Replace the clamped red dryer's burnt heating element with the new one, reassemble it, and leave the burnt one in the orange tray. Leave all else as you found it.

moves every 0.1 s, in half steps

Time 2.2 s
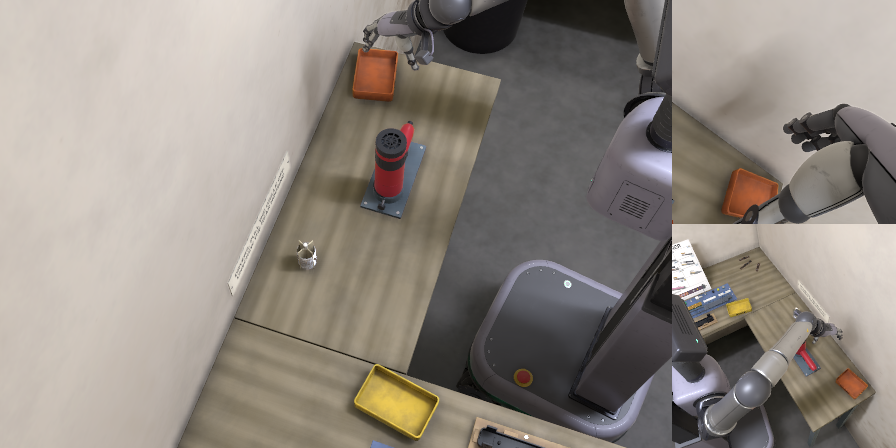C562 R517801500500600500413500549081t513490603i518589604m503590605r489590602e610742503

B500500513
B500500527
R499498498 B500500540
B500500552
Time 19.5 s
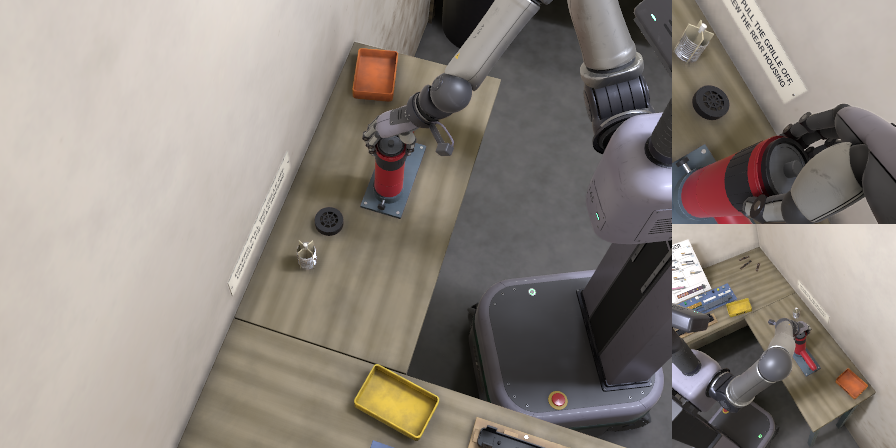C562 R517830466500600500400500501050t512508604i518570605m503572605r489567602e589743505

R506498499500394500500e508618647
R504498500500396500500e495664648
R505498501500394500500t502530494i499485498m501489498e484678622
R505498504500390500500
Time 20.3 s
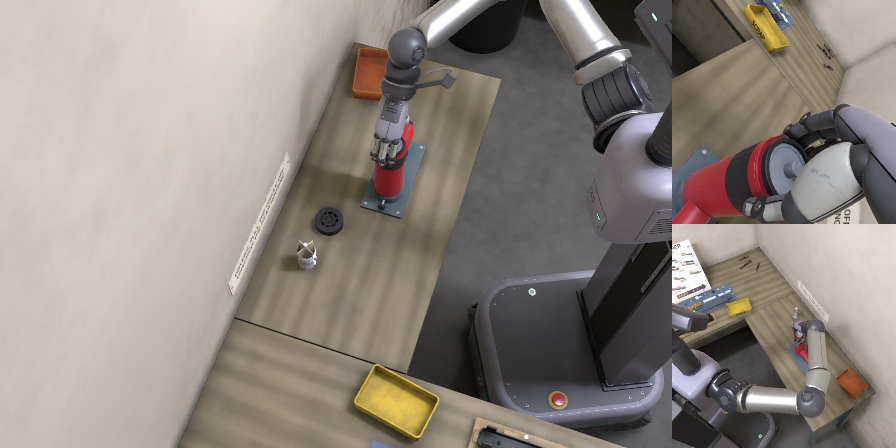C562 R518829467500600501475501403050t511508604i518570605m503571605r489567602e583778531

R500498504498370501500
R499498503500374500500t502530494
R500498500500408500500
hold
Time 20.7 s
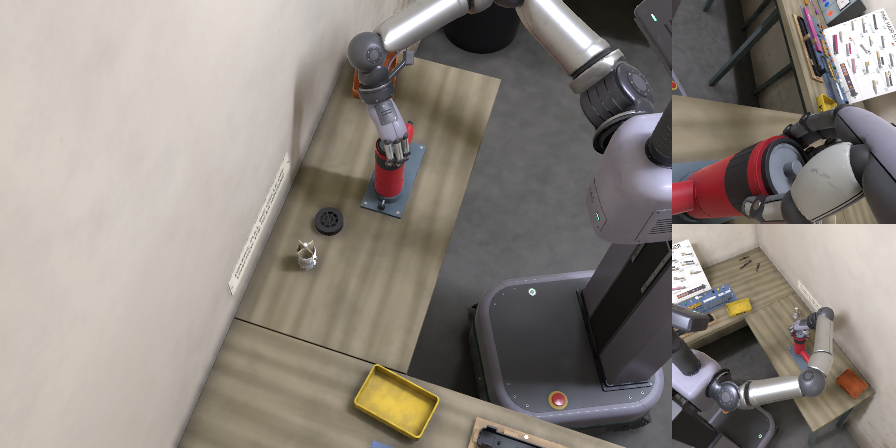C562 R518829468500600500545500411050t513508604i518570605m503571605r489566602e570778521

hold
hold
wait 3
Rt500517498i500491499m500494499r500497500
R502500499500504500500t500502500i500499500m500499500r500499500
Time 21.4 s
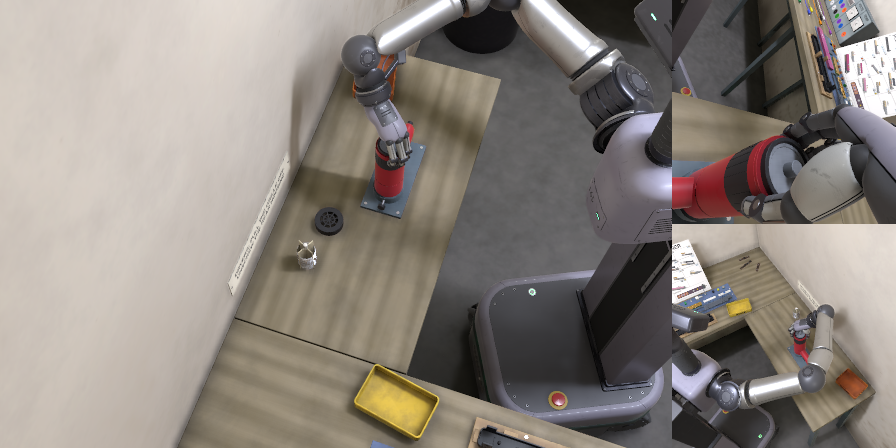C562 R518829468500600500551500414050t513508604i518570605m503571605r489566602e569778520

R502500499500506500500t500499500i500501500m500501500r500501500
R502500499500516500500t500498500i500503500m500503500r500503500
R502500499500552500500t500497500i500504500m500504500r500504500
R502500496500594500500t500493500i500507500m500507500r500510500
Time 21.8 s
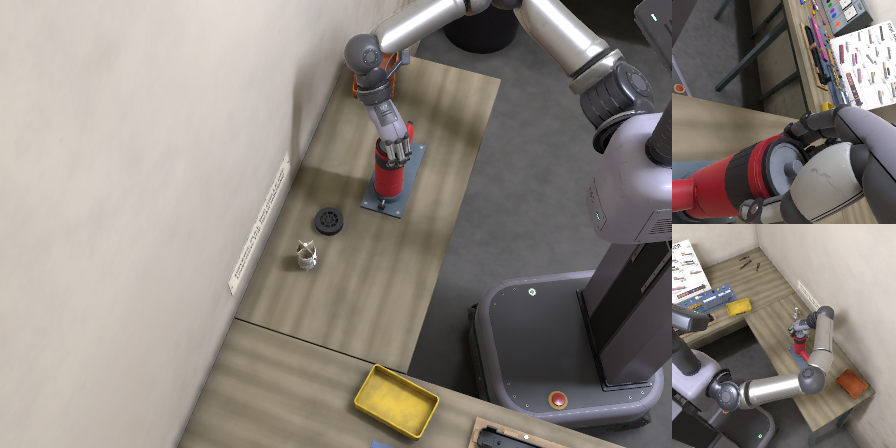C562 R518830468500600500541500409056t513504604i518573605m503574605r489569603e571778522

R503498494501622502500i500506500r500510500e578506564
R505496493500632500500t500497500i500503500m500502500
R501496490498628501500
R499496489498624501500t500501500
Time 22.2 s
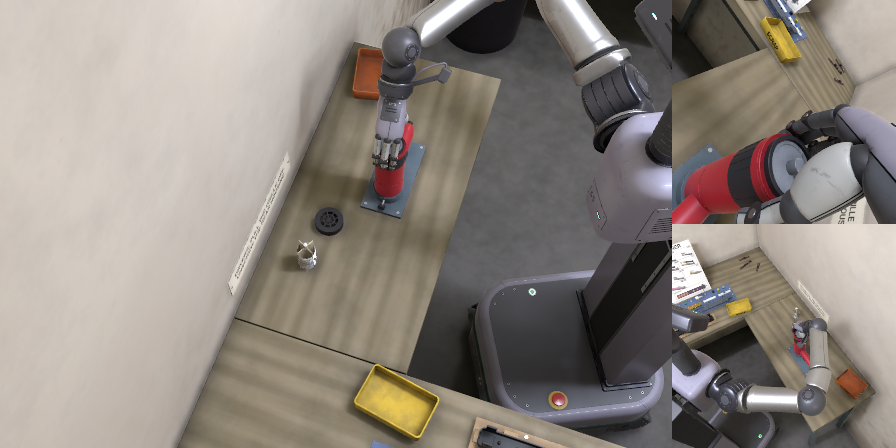C562 R518830468500600501468501405067t513499604i518578605m503579605r489579603e584778531

R497496490498616501500
R498496492498610501500t500501500
R497498495498608501500
R498498497498608501500e506390430
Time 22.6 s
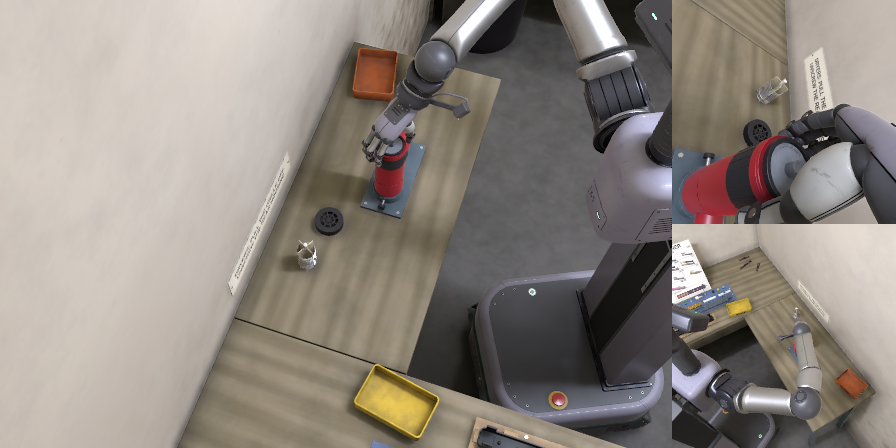C562 R518829466500600501416501446066t513500604i518578605m503578605r489579603e589767529

R496498498498608501500
R496496498498614501500
R495498499498624501500e463430395
R493498500499632503500
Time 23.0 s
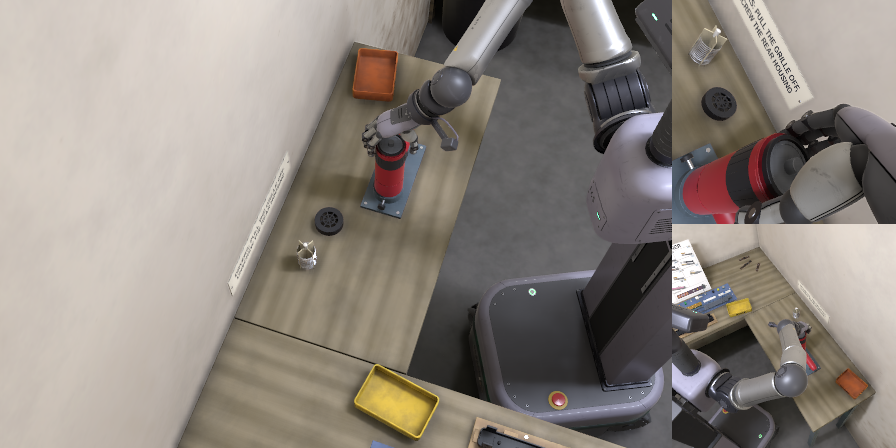C562 R517829466501600500401501510065t513500604i518578605m503578605r489579603e587750513

R493498500499636503500
R496498500501636502500e442478383
R497498499500636500500
R498500501500636500500e442512407
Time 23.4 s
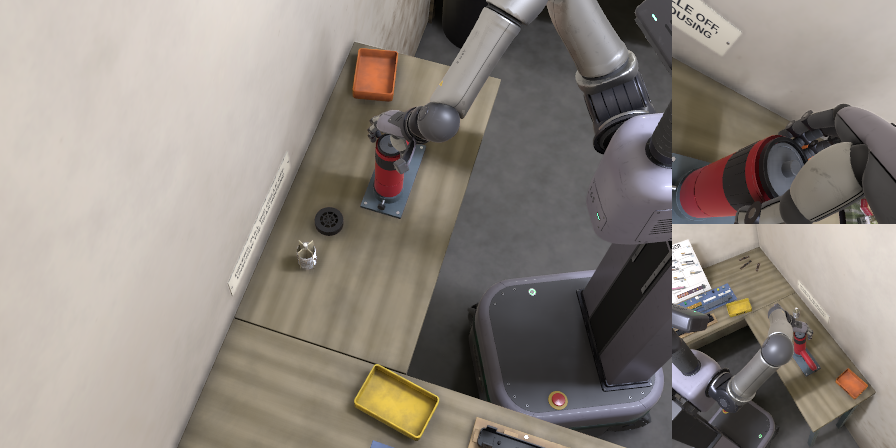C562 R516829467500600500439500579065t513500604i518578605m503578605r489579603e577745493

R498498501500636500500
R501500502500634500500e445532437
R504498502500634500500
R504500502502606499500
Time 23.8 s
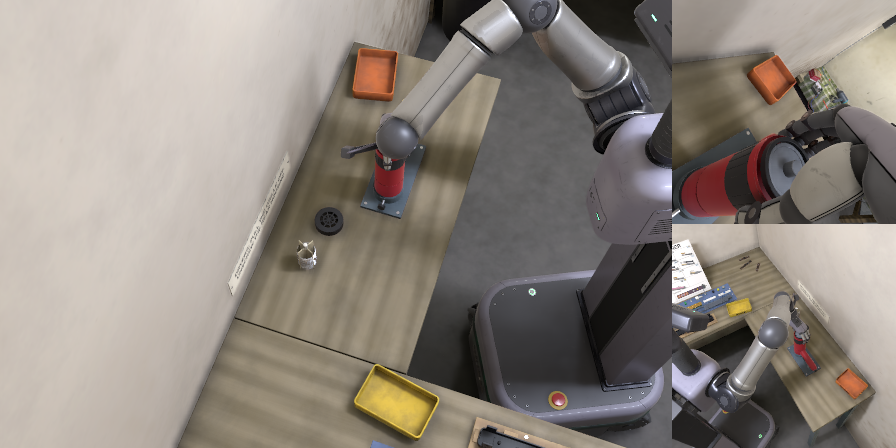C562 R516829468500600499516501599065t513500604i518578605m503578605r489579603e568750481

R503498501502562499500
hold
hold
hold
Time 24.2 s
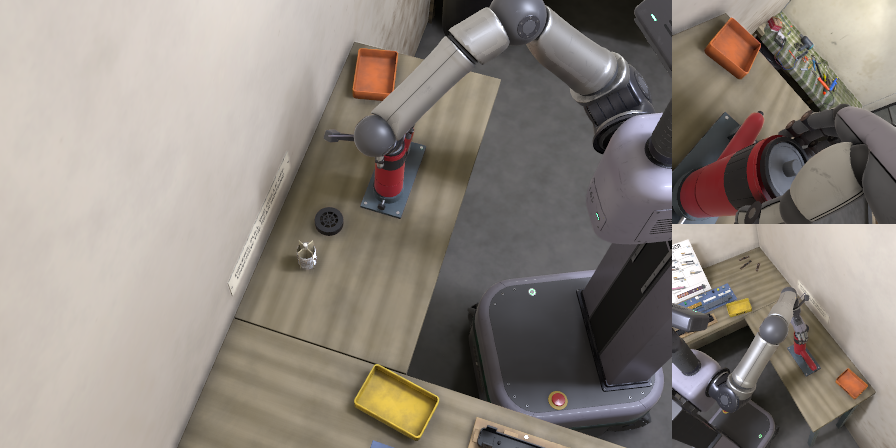C562 R516829468500600500543500590065t513500604i518578605m503578605r489579603e565752478

Rt500501500i500499500m500499500
R502500499500498500500t500505500i500495500m500495500r500496500
R502500499500496500500t500505500i500495500
R502498499500494500500t500505500i500495500m500495500r500496500e501502509
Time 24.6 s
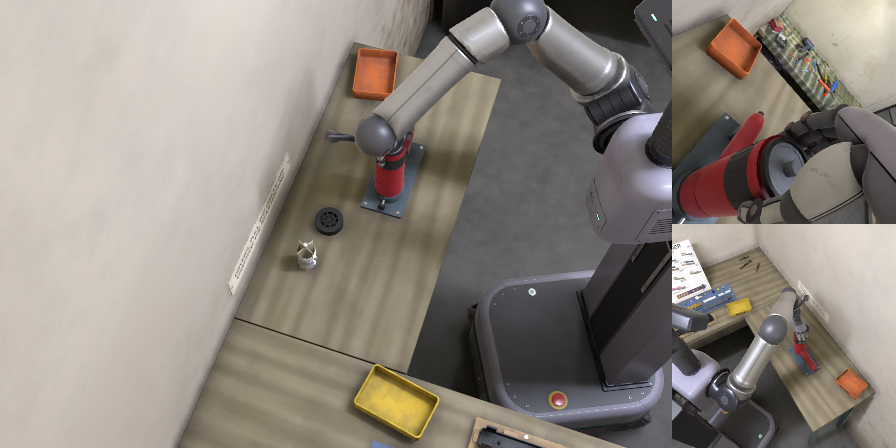C562 R516829468500600500541500591057t513504604i518574605m503574605r489575603e565752478

R501498497500494500500t500505500i500495500m500495500r500496500
R501498497500494500500t500501500i500495500m500495500r500496500
R501498497501494502500t500504500i500498500m500499500r500493500
R501498497501492502500t500513500i500494500m500497500
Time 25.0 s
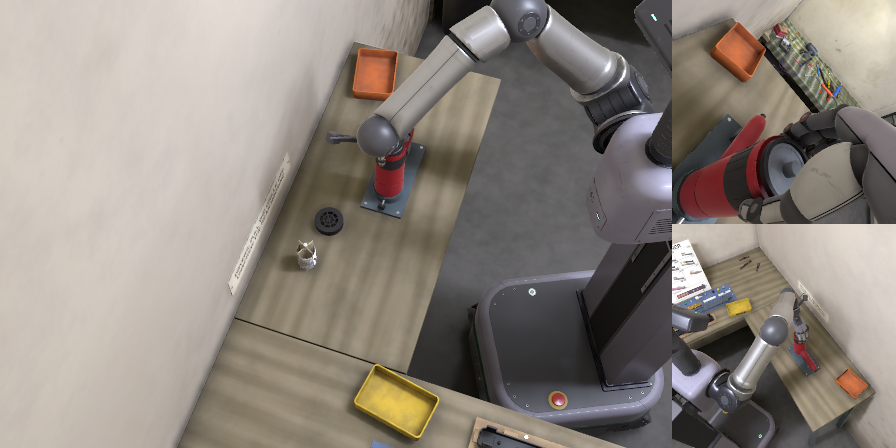C562 R516829468500600500538500593054t513506604i518571605m503573605r489569603e565752479

R501498497500484500500t501521498i499490499m500495499
R501498497500448500500t501522497i499488499m501493499
R501498497498408501500t500522497i499487499m501492499r501496499e534470531
R501496495500380500500i500486499m501491499
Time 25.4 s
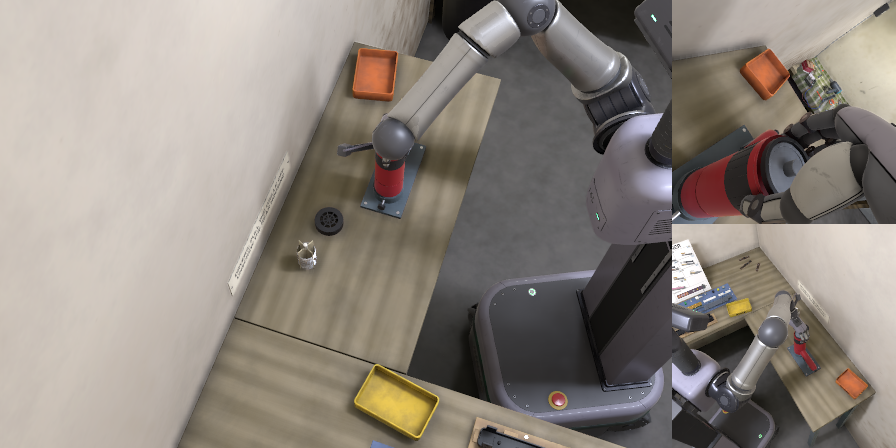C562 R516829467500600500504500600051t514508605i517571605m503572605r489567602e568749481

R501496495500368500500e551470565
R503496494500366500500i500487499r500497500
R505496493500366500500e556492597
R505496493500366500500e556508611
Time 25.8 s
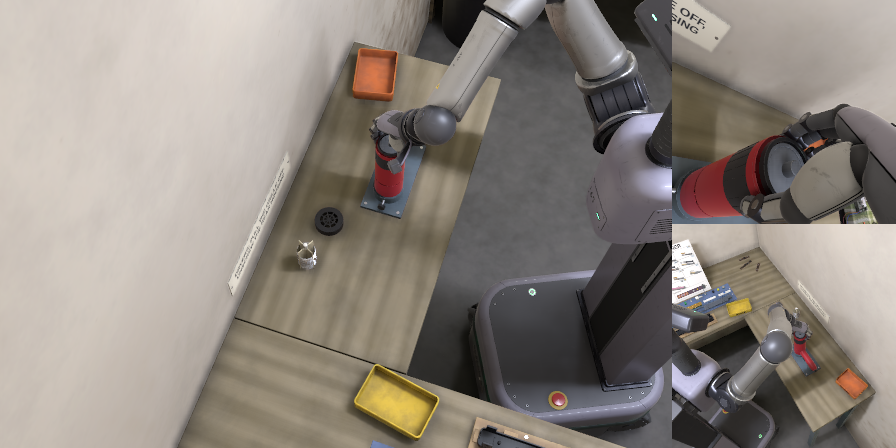C562 R516829467500600500431500572050t514508605i518570605m503571605r489566602e577745493

R506496494500366500500e555526621
R507496496500366500500e554542623
R509496495500368500500e552558620
R507496496501374502500t499522497r501497499e543570607
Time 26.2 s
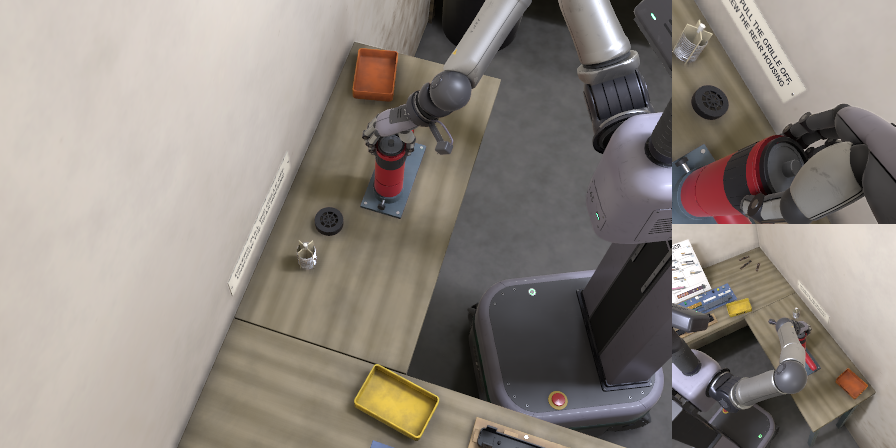C562 R517829466501600500400501501050t514508605i518570605m503572605r489566602e586751514

R507496496499384503500e529590599
R506496499498390501500e511620595
R506496499500390500500e496632581
R505496501500388500500
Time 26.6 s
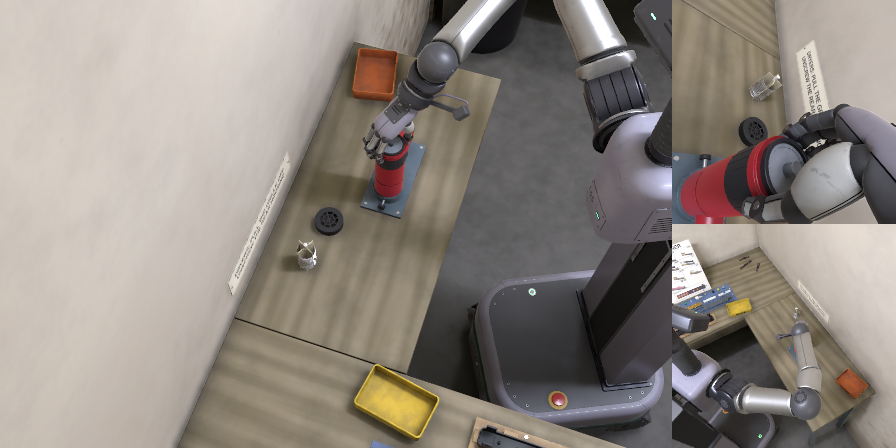C562 R518829466500600500421500438050t512508605i518570605m503572606r489567602e589769530

R506494503500384500500
R505494504500380500500
R505494504500374500500
R505494504498368501500
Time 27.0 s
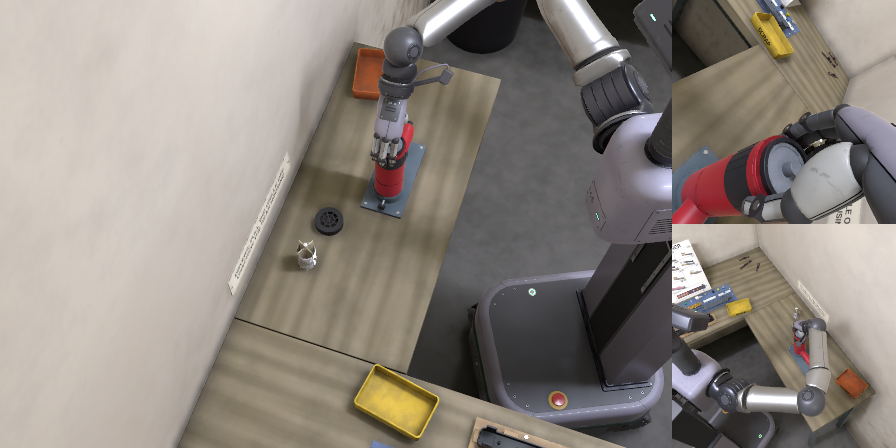C562 R518829467501600501481501402050t513508605i518570606m503572606r489567602e583778531

R502494503498364501500
R502494503498368501500
R501494502500404500500e440502447
R502494499500448500500
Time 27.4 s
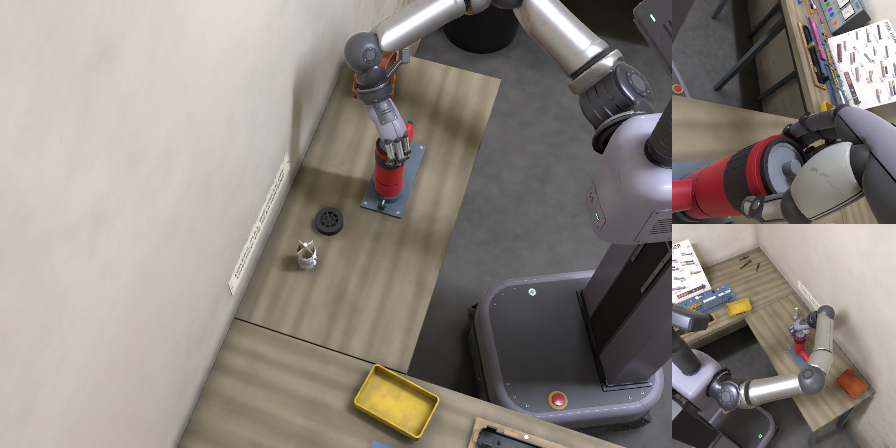C562 R518829468501600500548499412050t513508605i518570606m503572606r490567602e570778521

hold
hold
hold
R503496498501502502500t500518498i499490499m500493499r500498500
R503496498501504502500t500507500i500496500m500497500r500499500
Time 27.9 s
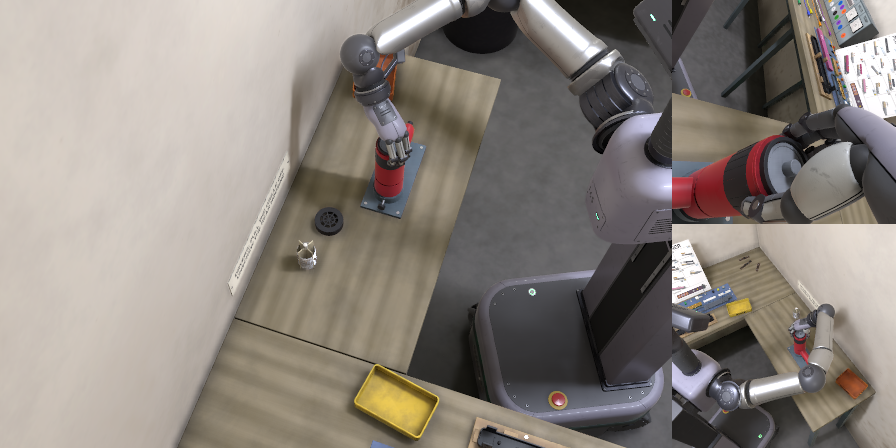C562 R518829468500600500551500414051t513507605i518570606m503572606r489567602e568778520

R504496500501508502500t500499500i500501500m500501500r500501500
R503496498500516500500t500499500i500502500m500502500r500502500
R503498498500552500500t500498500i500503500m500503500r500503500
R502498496500592500500t501497500i500504500m500504500r500504500
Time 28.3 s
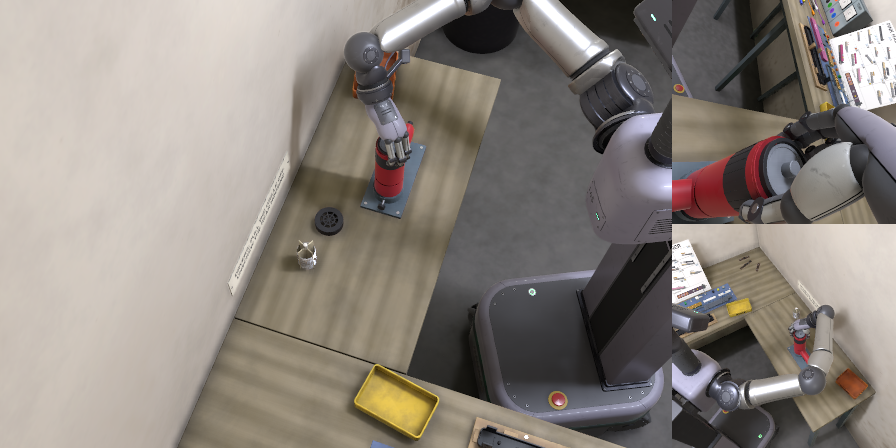C562 R518828468500600500541500409056t512505605i518573606m503574606r489569602e571778522

R504500495500622500500t501495500i500506500m500504500r500510500
R503498494498632501500t500496500
R502498492498630501500i499502500e570498543
R499498489498624501500
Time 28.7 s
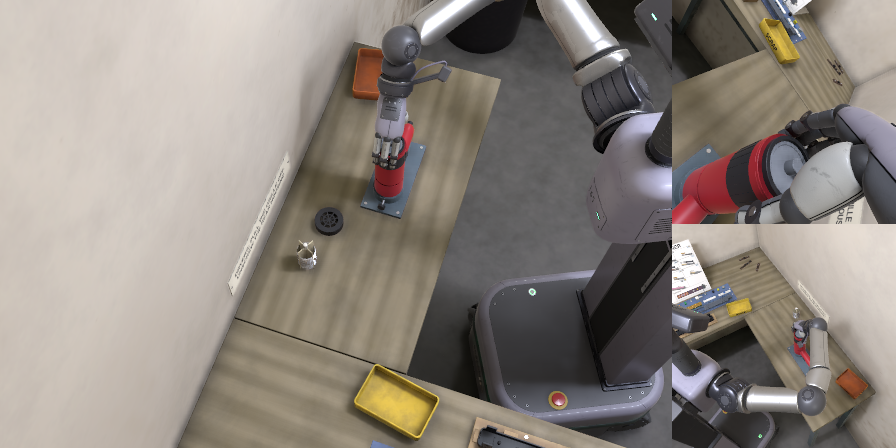C562 R518829468500600501468501405065t513500605i518578606m503578606r489578602e584778531

R499498489498618501500e543456503
R498498492498612501500
R497496495498610501500
R496496498498610501500
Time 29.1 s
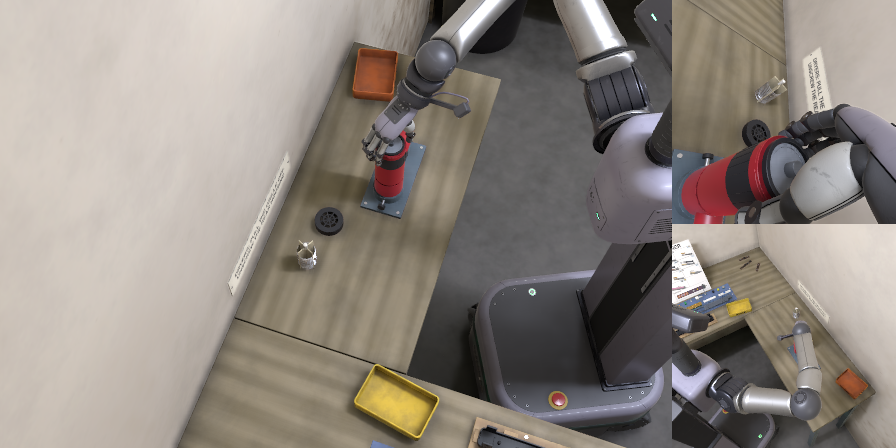C562 R518829466500600501415501447065t512500605i517578606m503578606r489578602e590767529

R496498498498610501500
R495500499498616501500
R495498499498626501500
R493498500499632503500e449440382
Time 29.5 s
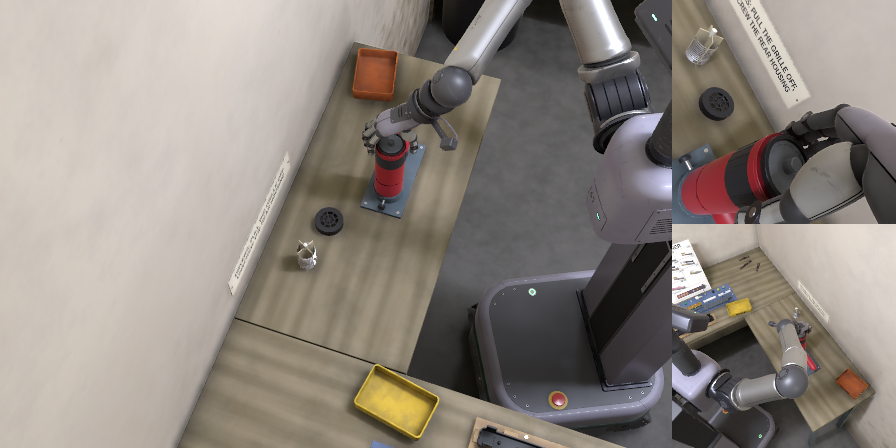C562 R517829467501600500401501512065t512500605i517578606m503578606r489579602e587751514

R495498499501636502500
R495500499501636502500e441476384
R497500499500636500500
R498500501500636500500e442510407
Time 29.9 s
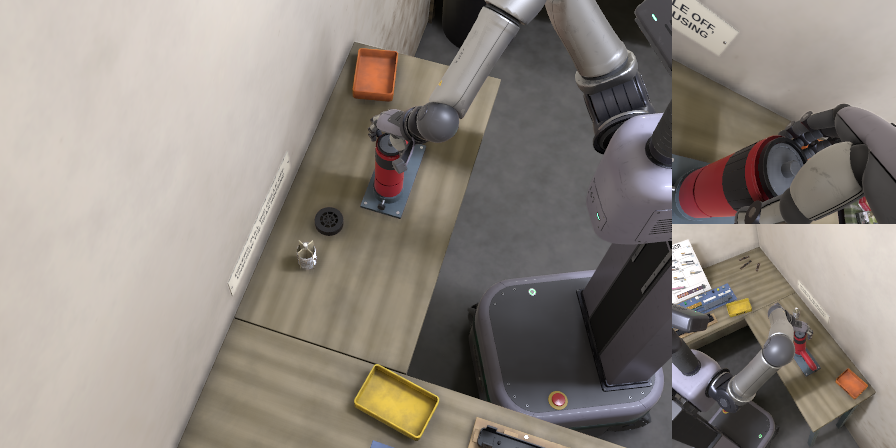C562 R516829467500600500441500581065t512500605i517578606m503578606r489579602e577746494

R501500502500634500500
R501500502501634502500e445532437
R501500502501632502500
R503498501500602500500
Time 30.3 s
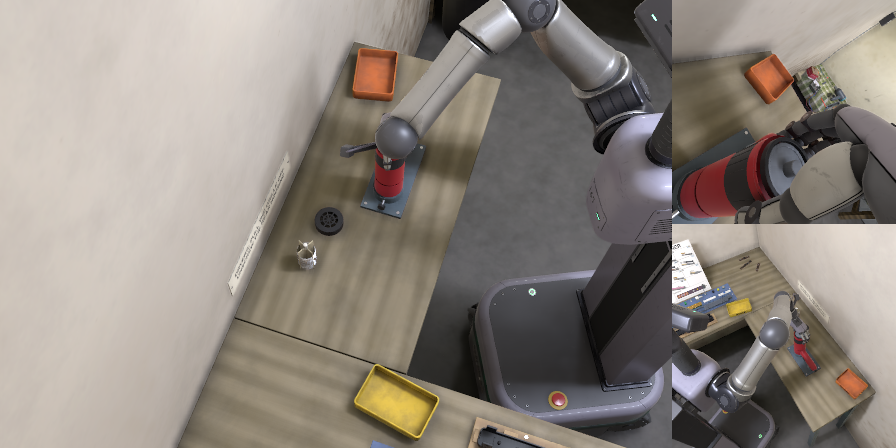C562 R516829468500600500518500598065t512500605i517578606m503578606r489579602e567750482

R503498501500558500500
hold
hold
R502498499500500500500
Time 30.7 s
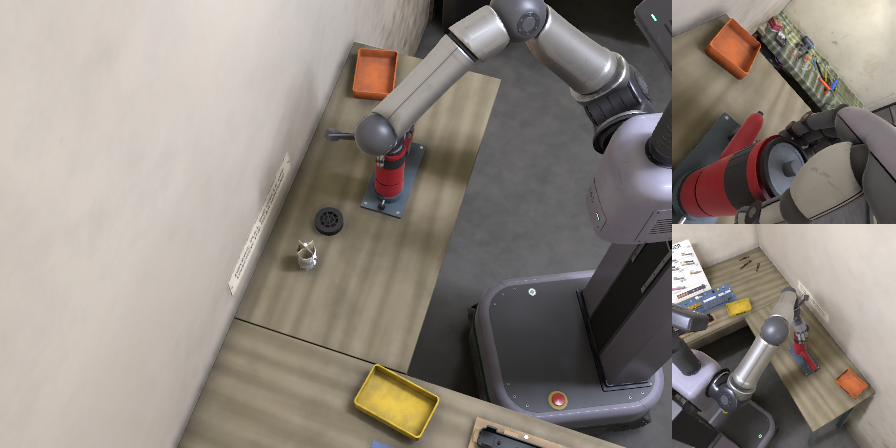C562 R516829468500600500543500590065t512500605i517578606m503578606r489579602e565752479

hold
Rm500499500r500498500
R502500499500498500500t500503500i500496500m500496500r500495500
R502500499500496500500r500495500
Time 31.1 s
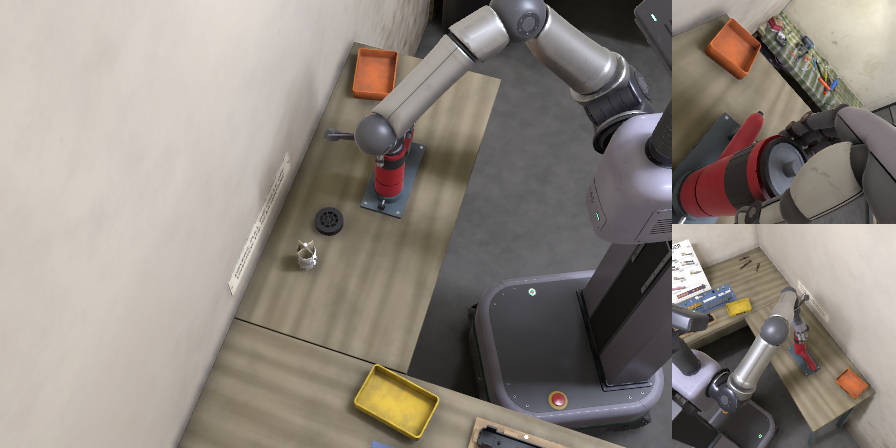C562 R516829468500600500542500591064t513500605i517577606m503577606r489576602e565752479

R501500497500494500500t500503500m500495500r500495500
R501498497500494500500t500503500i500497500m500495500r500495500
R501498497500494500500t500503500i500497500m500495500r500495500
R502498499500494500500t500503500i500496500m500500499r500495500
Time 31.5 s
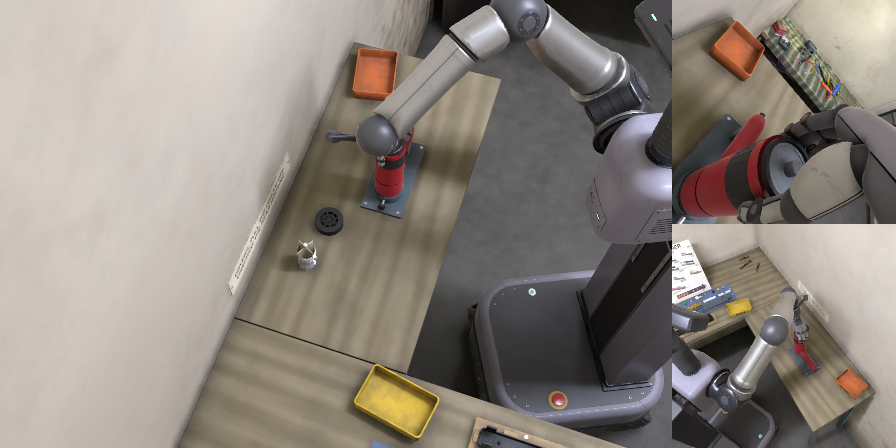C562 R516829468500600500539500592056t513504605i517573606m503572606r489570602e565752479

R501498497500494500500t500503500i500496500r500495500
R501498497500490500500t500500499i500501500r500495500
R501498497500460500500t500505500i500498500m501497500r501500500e512490514
R501498495501420502500t500514500i500492500m501495500r501500500
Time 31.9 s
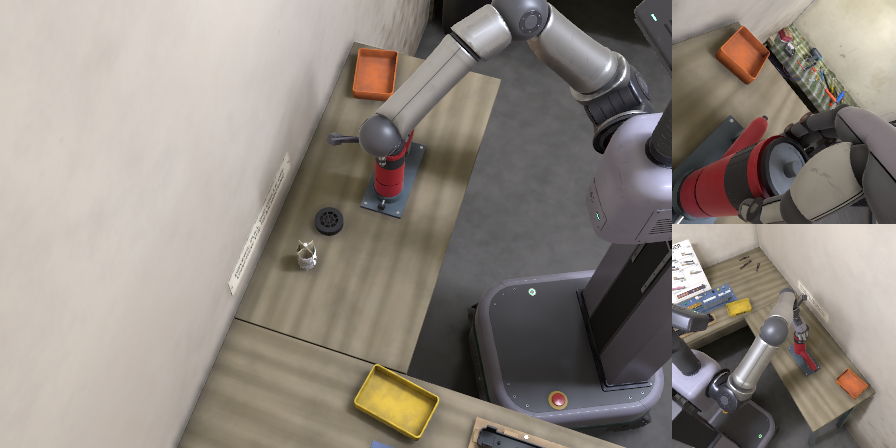C562 R516829468500600500531500595054t513505604i517572606m503573605r489566602e566751480

R500496493501386502500t500522498i500487499m500493499r500499500e542470545
R502496492500370500500m500493499r500497500
R503496494500366500500t500521497i500487498m500491499r500496499e552478579
R503496494500366500500
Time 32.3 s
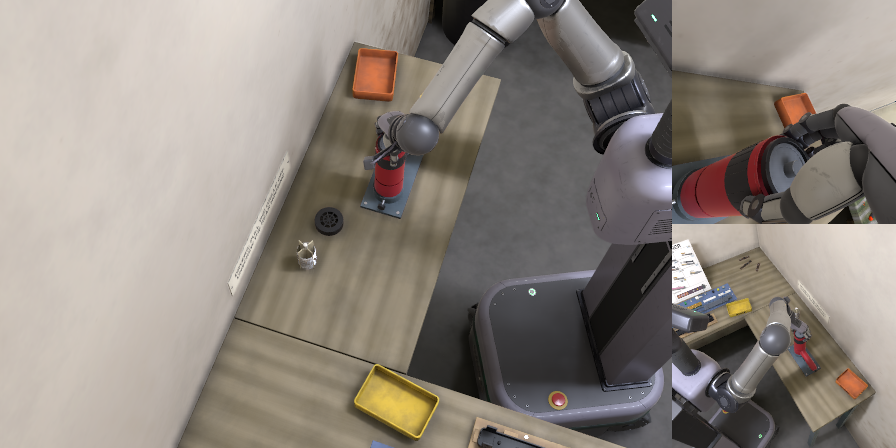C562 R516829467500600500461500592051t513507605i518570606m503572605r489566602e574746489

R506496494500366500500e556504606
R506494494500366500500t500522497e558522617
R509494495501366502500e557542624
R509494495501366502500e553558622
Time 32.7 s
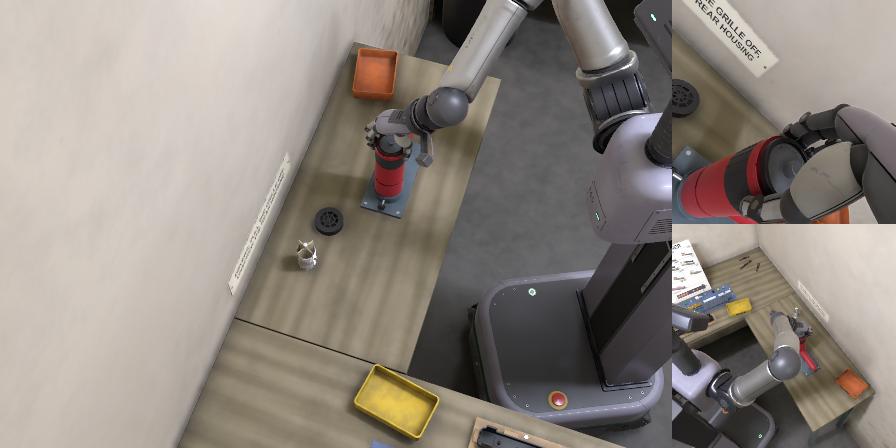C562 R517829466501600500406501535051t514507605i518570605m503571605r489566602e583749508

R508494498501372502500e546570612
R508494498501378502500e532586599
R506494499498386501500e515614595
R506494499498388501500e500630581
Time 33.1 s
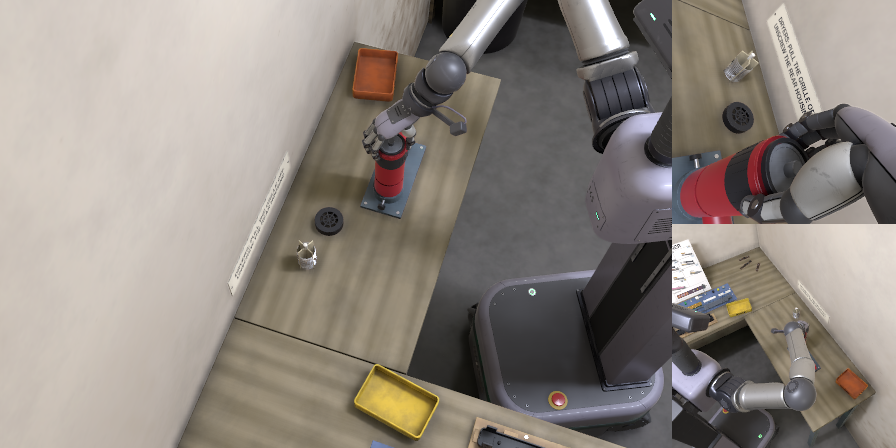C562 R517829466500600501407501462050t513508605i518570605m503571605r489566602e589763526

R505494501498388501500
R505494504500384500500
R505494504501380502500
R505494504501376502500
